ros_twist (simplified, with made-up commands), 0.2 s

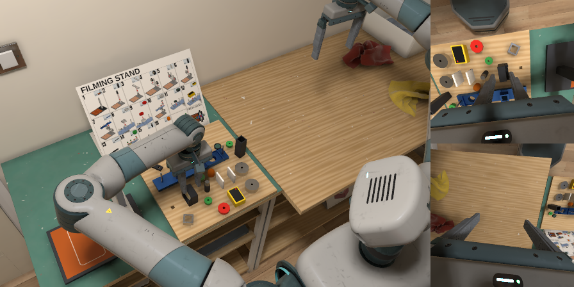R 682 -400 348, 0 0 -100, 0 100 0, 128. L 556 174 90, 0 0 -100, -9 100 0, 40. Camera -92 431 1123, 57 -30 -76, -44 -90 2

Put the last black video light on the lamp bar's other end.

right_twist: {linear: {x: 0.000, y: 0.000, z: 0.000}, angular: {x: 0.00, y: 0.00, z: 0.00}}
right_gripper: {position: 0.128}
left_twist: {linear: {x: -0.006, y: 0.002, z: -0.054}, angular: {x: 0.01, y: 0.00, z: 0.04}}
left_gripper: {position: 0.040}
